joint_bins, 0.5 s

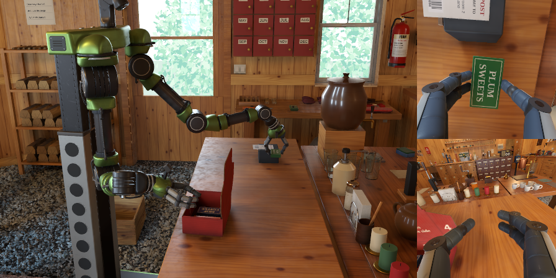R joints 56 -6 120 81 -103 34, 477 -414 1051, 95 2 -31, 2 -100 -1, 40, tips 0 -29 145, 12 28 147, -12 28 146. L joints 20 36 65 3 -60 161, 709 469 922, -1 18 -98, 100 8 1, 47, tips 0 32 145, 12 -32 147, -12 -32 147. Torso joints 654. Base. Camera 772 -1631 1650, -19 93 -30, 98 19 -1

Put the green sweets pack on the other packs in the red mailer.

128 128 128 128 128 128 81 128 128 128 128 128 128 128 128 128 113 77 216 158 83 87 66 128 128 128 128 128 128 128 128 128 128 128 128 128
